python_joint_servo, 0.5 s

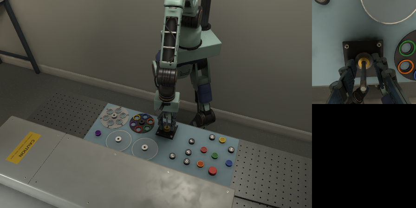R joints 36 36 6 105 -6 39 -1, 447 -254 38, 1 0 -100, -43 -90 0, 34. Torso joints 382. Camera 1124 -484 941, -66 18 -73, 29 96 -2
arm.servo_j([0.636, 0.630, 0.111, 1.828, -0.097, 0.684, -0.025])
arm.gripper.move(0.034)
torso.move(0.382)

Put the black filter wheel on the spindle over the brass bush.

arm.servo_j([0.701, 0.517, 0.118, 1.949, -0.087, 0.675, -0.096])
